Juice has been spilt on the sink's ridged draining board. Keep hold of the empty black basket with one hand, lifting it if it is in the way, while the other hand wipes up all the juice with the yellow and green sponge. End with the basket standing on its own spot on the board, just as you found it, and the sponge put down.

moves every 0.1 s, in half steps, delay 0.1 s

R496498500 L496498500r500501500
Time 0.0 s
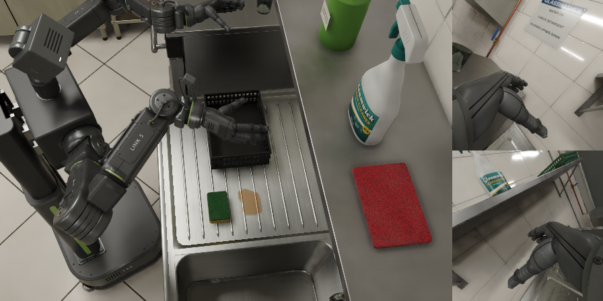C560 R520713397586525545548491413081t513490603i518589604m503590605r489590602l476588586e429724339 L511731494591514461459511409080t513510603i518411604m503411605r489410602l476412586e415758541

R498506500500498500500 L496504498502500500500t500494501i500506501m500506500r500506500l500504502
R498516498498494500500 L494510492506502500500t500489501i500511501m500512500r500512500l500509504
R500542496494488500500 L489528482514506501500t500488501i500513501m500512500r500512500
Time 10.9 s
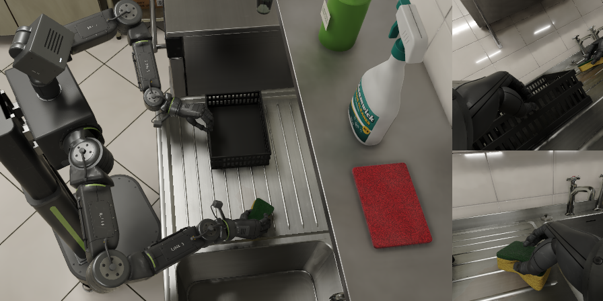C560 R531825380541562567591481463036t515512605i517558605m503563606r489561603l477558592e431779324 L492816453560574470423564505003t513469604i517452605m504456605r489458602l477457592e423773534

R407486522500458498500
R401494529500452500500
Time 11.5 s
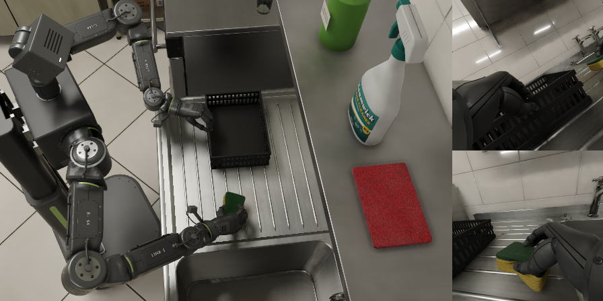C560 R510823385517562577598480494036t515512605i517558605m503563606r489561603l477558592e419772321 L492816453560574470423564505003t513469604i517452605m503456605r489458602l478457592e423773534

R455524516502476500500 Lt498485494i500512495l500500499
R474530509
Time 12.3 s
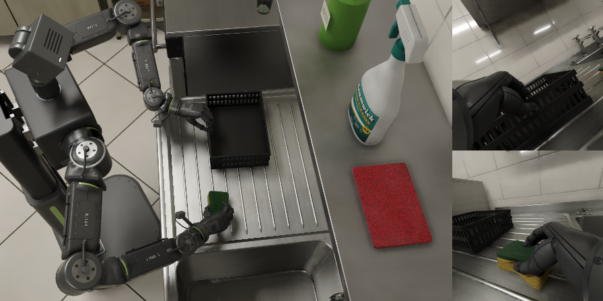C560 R501828388505561579597480510036t515512605i517558605m503563606r489561603l477558592e416774321 L492816453560574470423564505003t513469604i517452605m503456605r489458602l477455591e423773534

Rt498504500i500504501m500500499r500502500l500502501 Lt499494498i500505498m500501499
Rt498494501i500514502m500510500r500512501l499513500 Lt500501500i500499500m500499500
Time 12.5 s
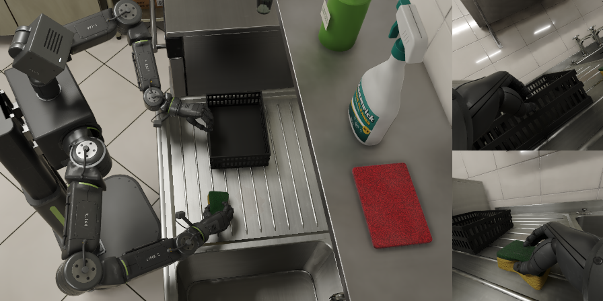C560 R501828388505561579597480510036t515512605i517558605m503563606r489561603l477558592e416774321 L492816453560574470423564505003t513469604i517452605m503456605r489458602l477455591e423773534

Rt498485500i500522501m500516500r501516500l500521498 Lt500501500r500499500l500499500
Rt498485499i500519499m501517499r501519499l499520496 Lt500501500i500499500m500498500r500498500l500498500
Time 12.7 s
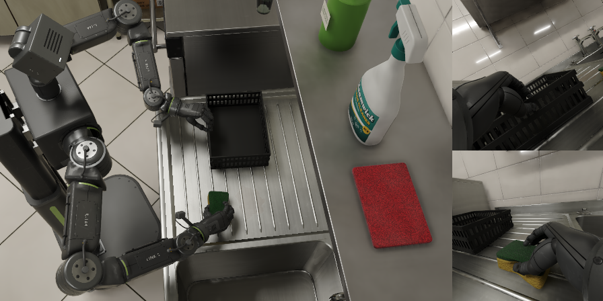C560 R501828388505561579597480510044t514509605i517563606m503568606r489566603l476563593e416774321 L492816453560574470423564505005t513470604i517451605m503455605r489458602l477455591e423773534

Rt499488499i500515498m501513499r501514498l501513495 Lt500502500i500498500m500497500r500497500l500497500
Rt500495499i500506499m500506499r500507499 Lt500504500i500496500m500496500r500495500l500495500
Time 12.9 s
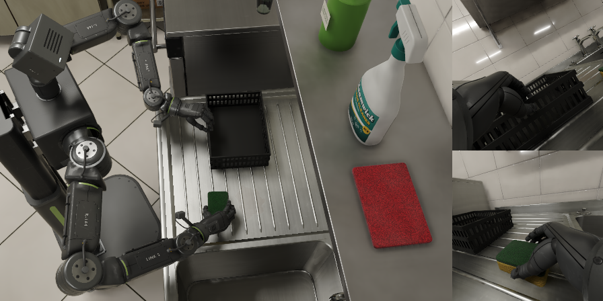C560 R501828388505561579597480510068t513499605i518579606m503579606r489578603l476579590e416774321 L492816453560574470424564505007t513471605i517450605m503454605r489457602l477454591e423773534

Rm500501500 Lt500510500i500490500m500489500r500487500l500490501
Rt500501500i500499500l500502499 Lt500513500i500486500m500486500r500484500l500487501
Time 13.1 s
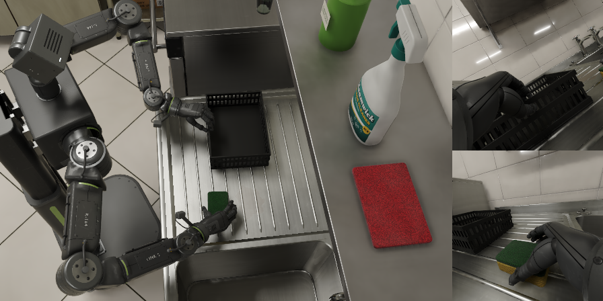C560 R501828388504561579597480510080t513493604i518585605m504585605r490585602l477582589e416774321 L492816453560574470424564505010t513473605i517448605m503452605r489455602l477452591e423773534

Rt500501500r500499500 Li501490500m500488500l500489501
Li501496500m501492500r500491500l500490500
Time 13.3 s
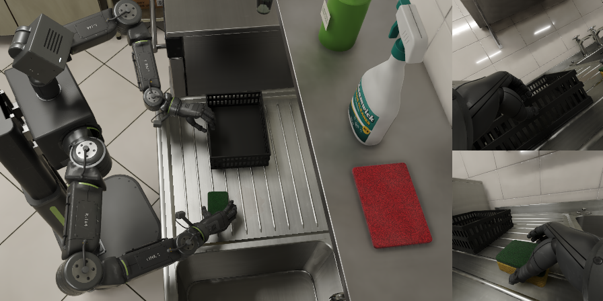C560 R501828388504561579597480510078t513494604i518584605m503585605r490585602l477582589e416774321 L492816453561574470424564505026t513480605i517440605m503443605r489445602l477444592e423773534

Lr500494500
Ll500496499
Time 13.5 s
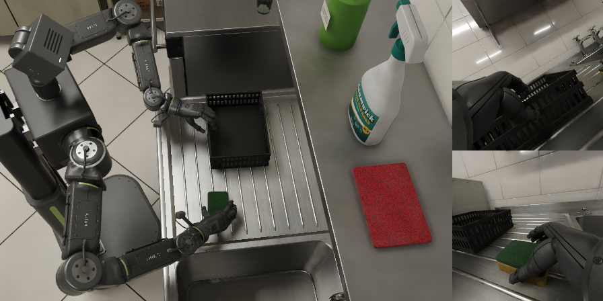C560 R501828388504561579597480510077t513495604i518584605m503585605r490585602l477583589e416774321 L492816453561574470424564505036t513485605i517435605m503437605r489439602l477437592e423773534

hold
hold
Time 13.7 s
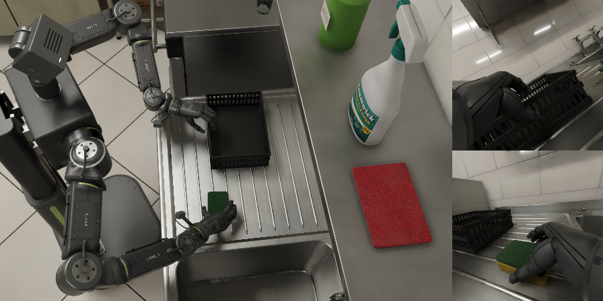C560 R501828388504561579597480510077t513495604i518584605m503585605r490584602l477583588e416774321 L492816453561574470424564505037t513486604i518436605m504436605r489435602l477434592e423773534

R498490500 L496492502
R498476500 L496482500
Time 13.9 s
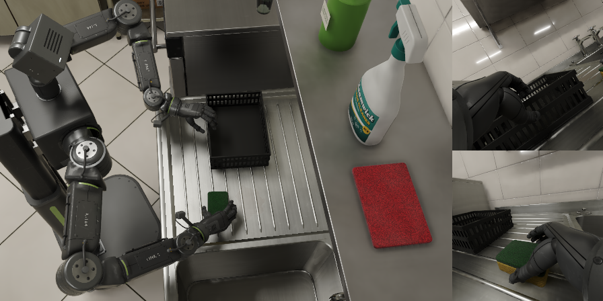C560 R501828388504561579597480510077t513495604i518584605m503585605r490584602l477583588e416774321 L492816453561574470424564505038t513486604i518436605m504436605r489435602l477434591e423773534

R494450498 L496460500
R490422494 L496436500e498446500
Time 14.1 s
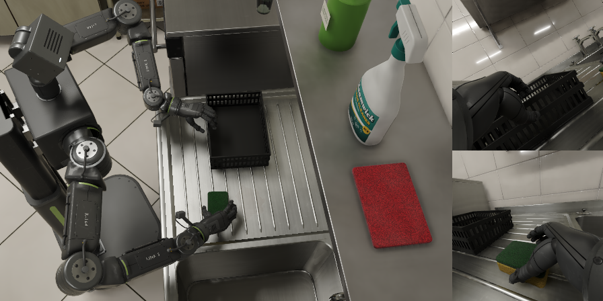C560 R501827388504561579597480510077t513495604i518584605m503585605r490584602l477583588e416774321 L492816453560574470424564505038t513486604i518436605m504436605r489435602l477433591e423772534

R473404481 L490414498e494428504
R454398466500500500500 L480400495e490418504
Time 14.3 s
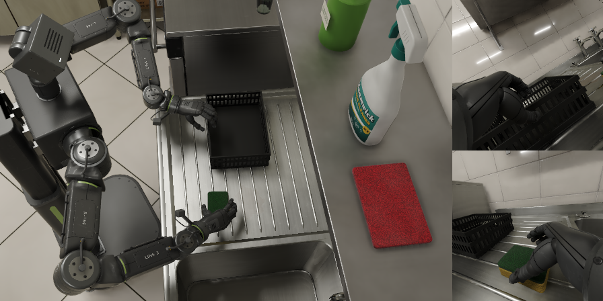C560 R500822388505562579597480510077t513495604i518584605m503585605r490584602l477583588e415770321 L492812453560574470424564505038t513486604i518436605m504436605r489435602l477433591e422770534

R440404453 L472398493e486420503
R431412447 L465402490e484426503
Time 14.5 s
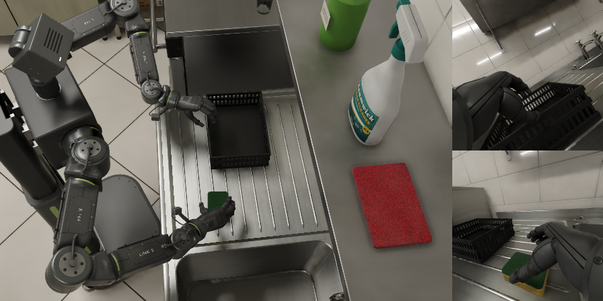C560 R498814385505562579597480510077t513495604i518584605m504585605r490584602l477583588e411763322 L491804453560574470424564505038t513486604i518436605m504435605r489435602l477433591e422763535

R438430453 L470418491e486438499
R452448464 L476442493
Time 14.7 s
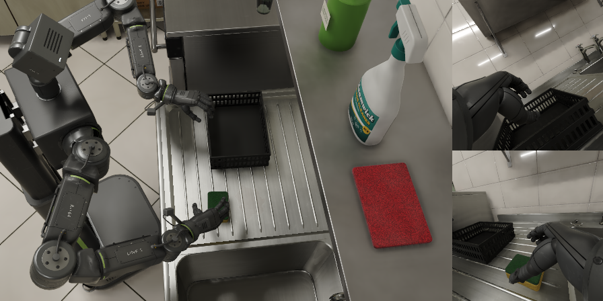C560 R493807381505562578597480510077t513495604i518584605m504585605r490584602l477583588e403757323 L488796452561574470424564505038t513486604i518436605m504435605r489435602l477433591e421757535

R469468479 L486464497
L492482498
